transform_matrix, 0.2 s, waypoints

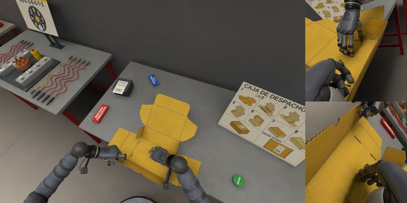R 477 5 817, 18 1 -98, 1 100 2, 84, tips 13 -3 125, 19 96 126, 4 96 125, -13 98 122, -28 96 107. L 359 200 845, -8 -31 -95, -67 72 -18, 26, tips 16 -18 106, 16 -75 107, 6 -43 74, -10 -40 66, -21 -39 60. Base. Camera 315 -111 1702, 46 31 -83, 45 -89 -8
right matrix: -0.983 0.006 0.184 0.477 0.009 1.000 0.015 0.005 -0.184 0.016 -0.983 0.817; gripper: 0.084; thumb: 0.013 -0.003 0.125; index: 0.019 0.096 0.126; middle: 0.004 0.096 0.125; ring: -0.013 0.098 0.122; little: -0.028 0.096 0.107
left matrix: -0.741 -0.667 -0.078 0.359 -0.618 0.722 -0.311 0.200 0.264 -0.182 -0.947 0.845; gripper: 0.026; thumb: 0.016 -0.018 0.106; index: 0.016 -0.075 0.107; middle: 0.006 -0.043 0.074; ring: -0.010 -0.040 0.066; little: -0.021 -0.039 0.060
base: 0.000 0.000 0.000

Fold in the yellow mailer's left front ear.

right matrix: -0.985 0.005 0.174 0.477 0.005 1.000 0.002 0.003 -0.174 0.003 -0.985 0.803; gripper: 0.069; thumb: 0.015 0.011 0.126; index: 0.020 0.090 0.127; middle: 0.004 0.093 0.125; ring: -0.013 0.097 0.122; little: -0.028 0.098 0.106
left matrix: -0.740 -0.668 -0.081 0.368 -0.619 0.723 -0.308 0.199 0.264 -0.178 -0.948 0.832; thumb: 0.016 -0.019 0.106; middle: 0.006 -0.043 0.075; little: -0.021 -0.039 0.059
